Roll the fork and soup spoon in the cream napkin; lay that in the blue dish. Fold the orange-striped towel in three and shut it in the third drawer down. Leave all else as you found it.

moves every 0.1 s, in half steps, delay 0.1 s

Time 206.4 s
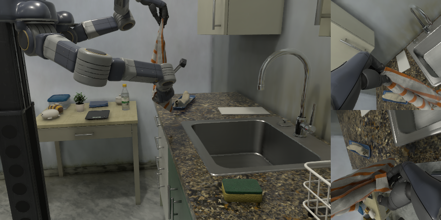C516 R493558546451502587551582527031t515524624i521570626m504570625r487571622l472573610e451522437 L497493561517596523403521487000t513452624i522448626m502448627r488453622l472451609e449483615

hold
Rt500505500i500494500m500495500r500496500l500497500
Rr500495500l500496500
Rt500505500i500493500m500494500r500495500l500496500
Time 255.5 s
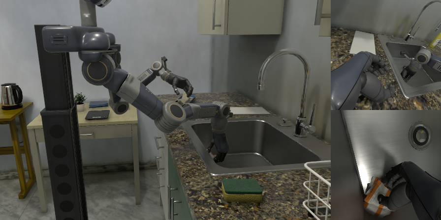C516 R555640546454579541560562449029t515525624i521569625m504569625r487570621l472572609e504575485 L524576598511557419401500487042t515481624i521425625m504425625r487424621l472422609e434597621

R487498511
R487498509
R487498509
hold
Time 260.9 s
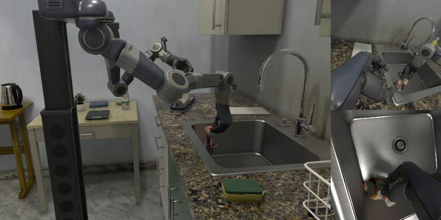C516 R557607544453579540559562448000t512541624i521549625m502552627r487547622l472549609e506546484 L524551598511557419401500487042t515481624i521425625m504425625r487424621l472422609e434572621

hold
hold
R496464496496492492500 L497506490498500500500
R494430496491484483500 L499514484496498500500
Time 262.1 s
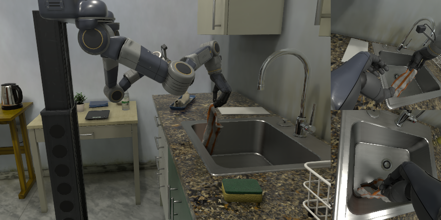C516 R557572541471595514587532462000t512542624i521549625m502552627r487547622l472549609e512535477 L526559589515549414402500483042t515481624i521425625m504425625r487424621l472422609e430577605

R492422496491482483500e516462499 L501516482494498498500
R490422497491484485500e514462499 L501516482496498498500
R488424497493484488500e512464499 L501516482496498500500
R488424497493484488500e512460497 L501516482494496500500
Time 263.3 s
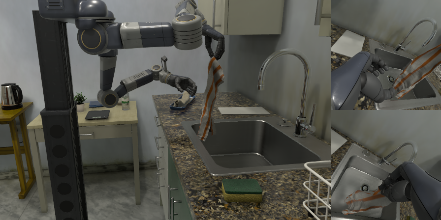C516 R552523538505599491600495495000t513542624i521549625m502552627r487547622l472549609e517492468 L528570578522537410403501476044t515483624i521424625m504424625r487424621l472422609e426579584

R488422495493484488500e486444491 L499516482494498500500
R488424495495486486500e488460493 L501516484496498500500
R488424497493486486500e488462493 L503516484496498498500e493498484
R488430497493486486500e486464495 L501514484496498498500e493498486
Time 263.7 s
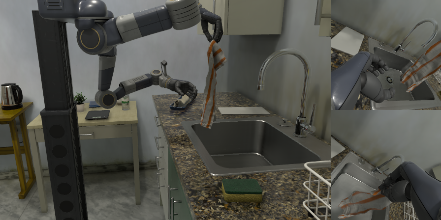C516 R550506537516598487599484507000t513542624i521549625m502552627r487547622l472549609e514482467 L529573575524533409403500474044t515483624i521424625m504424625r487424621l472422609e425579578

R490456497496490492500 L499508488496498500500
R494484498
L498500500
hold
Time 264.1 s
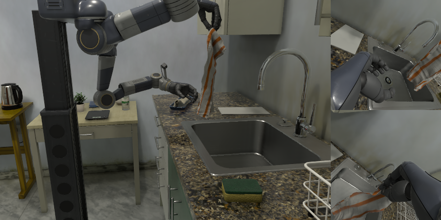C516 R549498537522596486597480513000t513542624i521549625m502552627r487547622l472549609e513479466 L529575573525531408404500473044t515483624i521424625m504424625r487424621l472422609e425578576

hold
hold
R496500502 L496498502
L496496502
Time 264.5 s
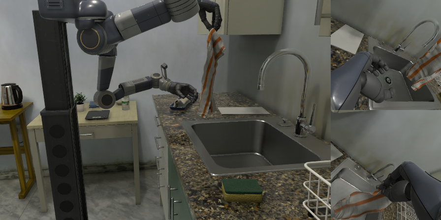C516 R549498537522597486597480513000t513542624i521549625m502552627r487547622l472549609e513479466 L529575573525531408404500473044t515483624i521424625m504424625r487424621l472422609e425578576

hold
hold
hold
hold
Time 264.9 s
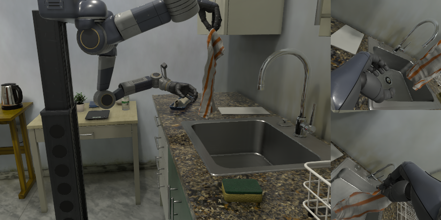C516 R549498537522597486597480513000t513542624i521549625m502552627r487547622l472549609e513479466 L529575573525531408404500473044t515483624i521424625m504424625r487424621l472422609e425578576

hold
R496498500
hold
hold
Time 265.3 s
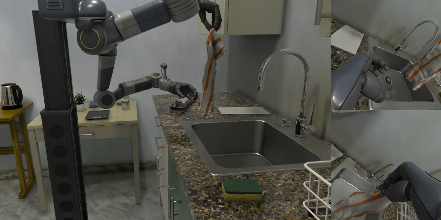C516 R549498537522597486597480513000t513542624i521549625m502552627r487547622l472549609e513479466 L529575573525531408404500473044t515483624i521424625m504424625r487424621l472422609e425578576

hold
hold
hold
hold
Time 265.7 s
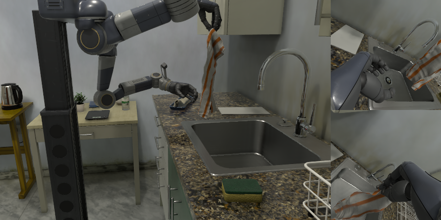C516 R549498537522597486597480513000t513542624i521549625m502552627r487547622l472549609e513479466 L529575573525531408404500473044t515483624i521424625m504424625r487424621l472422609e425578576

hold
hold
hold
hold
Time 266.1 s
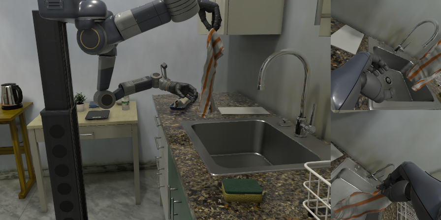C516 R549498537522597486597480513000t513542624i521549625m502552627r487547622l472549609e513479466 L529575573525531408404500473044t515483624i521424625m504424625r487424621l472422609e425578576

hold
hold
hold
hold
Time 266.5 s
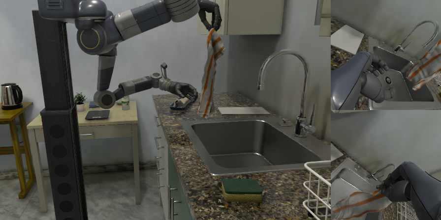C516 R549498537522597486597480513000t513542624i521549625m502552627r487547622l472549609e513479466 L529575573525531408404500473044t515483624i521424625m504424625r487424621l472422609e425578576

hold
hold
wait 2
R494496498498484500500
R488494495496468500500
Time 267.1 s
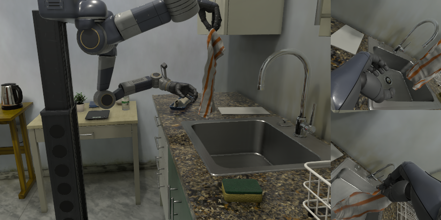C516 R549498537522597486597480514000t513542624i521549625m502552627r487547622l472549609e513479465 L529575573525531408404500473044t515483624i521424625m504424625r487424621l472422609e425578576

R486494493496462500500
R488494491496462500500
R488496493496462502500
R488496495498462502500e492520465
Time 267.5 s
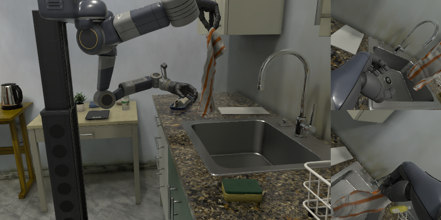C516 R547497536526596489589481542000t512543624i521548625m502553627r487547622l472549609e512484457 L529575573525531408404500473044t515483624i521424625m504424625r487424621l472422609e425578576

R488494495498464502500e494522470
R488494495496464500500e495524476
R488496495496462500500
R488494493496462502500
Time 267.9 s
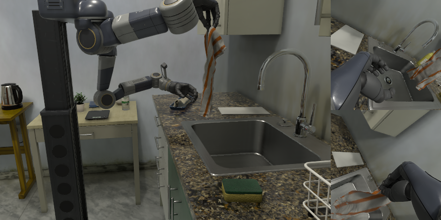C516 R545497535527596494574483565000t512543624i521548625m502553627r487547622l472549609e511489451 L529575573525531408404500473044t515483624i521424625m504424625r487424621l472422609e425578576

R488494493496462502500
R488494495498462500500
R488494497498462502500t507532483
R488496495496464502500
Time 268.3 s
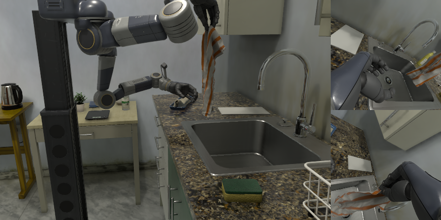C516 R543495534527596500552485584000t512543624i521548625m502553627r487547622l472549609e511495449 L529575573525531408404500473044t515483624i521424625m504424625r487424621l472422609e425578576

R488496495494464500500
R490496495494462500500e502508502
R488494497490464495500e502504502
R486494495488466491500e504498508
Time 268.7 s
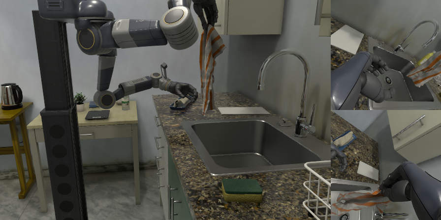C516 R541495534527596503527490596000t512544624i521548625m502553627r487547622l472549609e511497450 L529575573525531408404500473044t515483624i521424625m504424625r487424621l472422609e425578576

R486494497486466491500
R486496497486466491500
R488496497487466489500
R488496497487466489500
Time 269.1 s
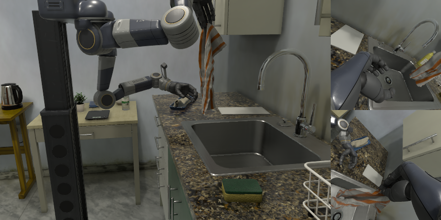C516 R539494533533594501501498600000t512544624i521548625m502553627r487547622l472549609e512497452 L529575573525531408404500473044t515483624i521424625m504424625r487424621l472422609e425579576

R486494497487466489500
R486494497487466489500
R486496495486466491500
R488496495486466491500e502486508
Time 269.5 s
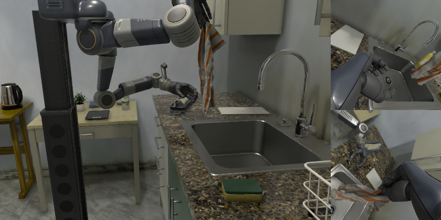C516 R537493532540592502475509596000t512544624i521549625m502553627r487547622l472549609e513496455 L529575573525531408404500473044t515483624i521424625m504424625r487424621l472422609e425579576

R488496497487466489500e498478502
R486496495485468489500e494470498
R486496495487468489500e496474502
R488496495487466489500e500482508
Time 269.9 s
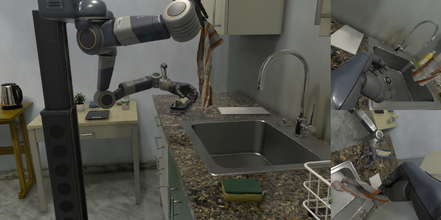C516 R535492531547588503453522586000t512544624i521549625m502553627r487547622l472549609e512490455 L529575573525531408404500473044t515483624i521424625m504424625r487424621l472422609e425578576

R488496495486466491500e496474504
R488496497486468491500e492470500
R492496498492480494500
hold
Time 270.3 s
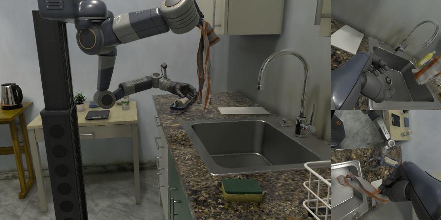C516 R534491530552585507436533569000t512544624i521549625m502553627r487547622l472549609e511486455 L529575573525531408404500473044t515483624i521424625m504424625r487424621l472422609e425579576

R496498500500500500500
hold
hold
hold
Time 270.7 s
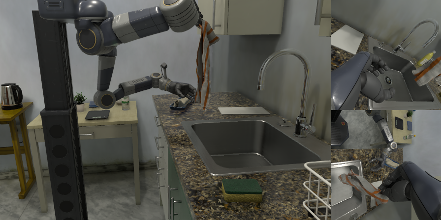C516 R534491530552585507435533569000t512544624i521549625m502553627r487547622l472549609e511486455 L529575573525531408404500473044t515483624i521424625m504424625r487424621l472422609e425579576

hold
hold
hold
hold
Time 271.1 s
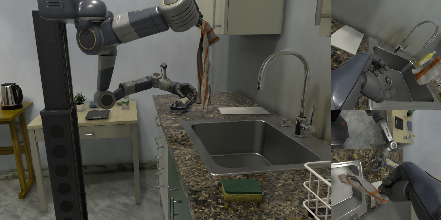C516 R534491530552585507436533569000t512544624i521549625m502553627r487547622l472549609e511486455 L529575573525531408404500473044t515483624i521424625m504424625r487424621l472422609e425579576

hold
hold
hold
hold
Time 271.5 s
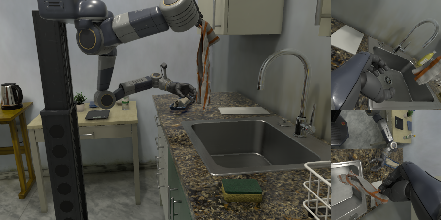C516 R534491530552585507436533569000t512544624i521549625m502553627r487547622l472549609e511486455 L529575573525531408404500473044t515483624i521424625m504424625r487424621l472422609e425579576

hold
hold
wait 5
L512492463500510500500t501499500r500503500l500503500
L528484426500522500500t501493500i500503500m500502500
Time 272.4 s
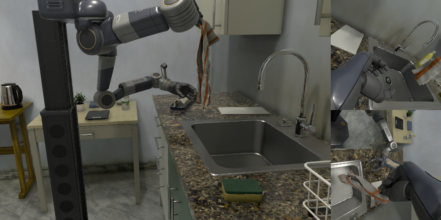C516 R533491530552585507436533569000t512544624i521549625m502553627r487547622l472549609e511486455 L530574570523531408403500476044t515483624i521424625m504424625r487424621l472422609e425579579

L533480412500526500500t500497500m500503500
L531480414500524500500t500493500i500504500
L525484423498522498500t500501500i500500501m501500500
L516490437498520498500i500499500m500501500
